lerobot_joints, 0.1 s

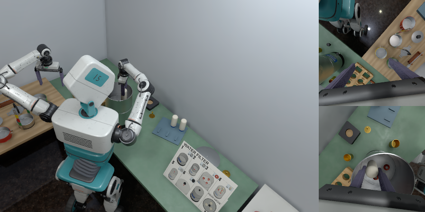R joints 116 4 -116 62 -56 83 135, 539 -27 277, 0 0 -100, -100 -9 0, 44. L joints 10 116 19 113 -54 104 -131, 302 386 406, 0 0 -100, -32 95 0, 128. Torso joints 352. Base. Camera -756 -521 1586, 69 11 -72, 28 -95 11
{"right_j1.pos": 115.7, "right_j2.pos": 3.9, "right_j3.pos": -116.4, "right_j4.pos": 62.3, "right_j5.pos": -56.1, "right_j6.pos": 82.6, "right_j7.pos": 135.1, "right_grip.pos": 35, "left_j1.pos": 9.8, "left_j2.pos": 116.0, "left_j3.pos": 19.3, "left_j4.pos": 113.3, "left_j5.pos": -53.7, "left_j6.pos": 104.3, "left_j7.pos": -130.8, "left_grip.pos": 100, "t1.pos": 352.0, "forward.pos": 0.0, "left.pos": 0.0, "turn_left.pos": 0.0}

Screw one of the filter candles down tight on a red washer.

{"right_j1.pos": 115.7, "right_j2.pos": 3.8, "right_j3.pos": -116.4, "right_j4.pos": 62.3, "right_j5.pos": -56.1, "right_j6.pos": 82.6, "right_j7.pos": 135.0, "right_grip.pos": 44, "left_j1.pos": 9.8, "left_j2.pos": 116.0, "left_j3.pos": 19.3, "left_j4.pos": 113.3, "left_j5.pos": -53.7, "left_j6.pos": 104.2, "left_j7.pos": -130.9, "left_grip.pos": 100, "t1.pos": 352.2, "forward.pos": 0.0, "left.pos": 0.0, "turn_left.pos": 0.0}
